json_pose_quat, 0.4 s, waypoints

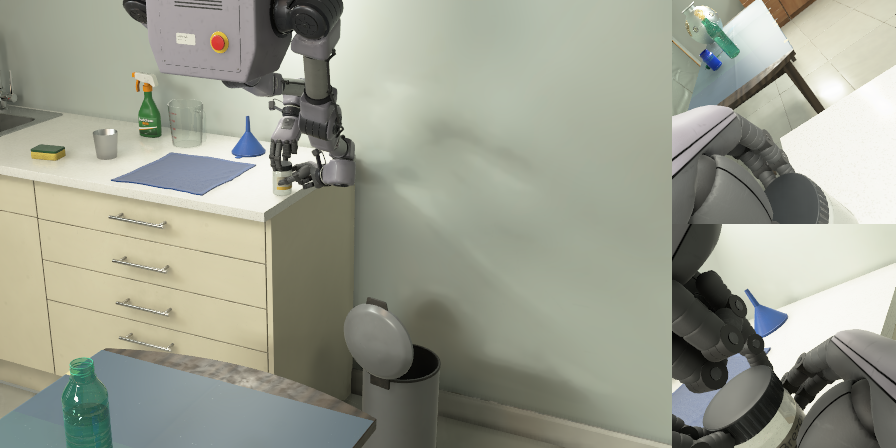R 492 106 957, -25 89 -37, 96 27 0, 50, tips 14 13 124, 23 78 126, 5 77 126, -12 43 56, -28 40 51. L 485 114 1002, 0 -1 -100, 99 12 0, 49, tips 17 -13 125, 23 -76 126, 5 -77 125, -12 -43 56, -28 -40 51. Base. Camera -1890 -1195 1859, 84 40 -36, 43 -90 1
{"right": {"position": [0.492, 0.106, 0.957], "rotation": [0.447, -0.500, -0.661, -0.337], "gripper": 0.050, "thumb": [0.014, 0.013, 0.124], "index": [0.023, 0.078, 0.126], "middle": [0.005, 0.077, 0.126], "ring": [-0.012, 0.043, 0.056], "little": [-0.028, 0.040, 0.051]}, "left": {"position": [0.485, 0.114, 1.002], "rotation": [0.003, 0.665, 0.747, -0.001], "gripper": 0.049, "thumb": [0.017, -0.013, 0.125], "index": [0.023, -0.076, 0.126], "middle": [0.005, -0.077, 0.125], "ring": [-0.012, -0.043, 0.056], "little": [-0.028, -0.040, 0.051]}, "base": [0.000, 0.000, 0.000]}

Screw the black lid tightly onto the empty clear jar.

{"right": {"position": [0.487, 0.106, 0.953], "rotation": [0.447, -0.499, -0.662, -0.335], "gripper": 0.035, "thumb": [0.016, 0.061, 0.108], "index": [0.021, 0.053, 0.119], "middle": [0.005, 0.053, 0.117], "little": [-0.027, 0.040, 0.051]}, "left": {"position": [0.484, 0.112, 1.001], "rotation": [-0.001, 0.743, 0.669, -0.001], "gripper": 0.052, "thumb": [0.017, -0.010, 0.125], "index": [0.023, -0.077, 0.126], "middle": [0.005, -0.078, 0.125], "little": [-0.027, -0.040, 0.051]}}
